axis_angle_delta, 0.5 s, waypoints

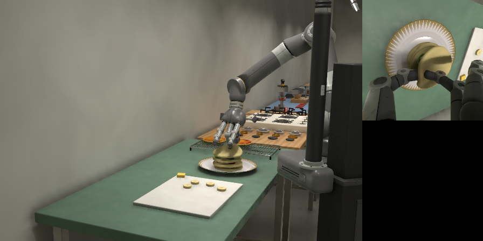R 417 241 80, -26 23 -94, -71 61 34, 7, tips 0 -18 158, 30 118 163, 0 13 160, -30 123 158. Base. Camera -1219 970 510, 94 -29 -17, -29 -96 1

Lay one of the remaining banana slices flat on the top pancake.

position: 0.9 -0.7 0.4; rotation: -0.57 -0.72 -0.40 0.2; gripper: 3.2; thumb: 0.0 -1.1 0.0; index: 0.0 0.7 -0.6; middle: 0.0 1.3 0.0; ring: 0.0 0.0 0.0
base: 0.0 0.0 0.0
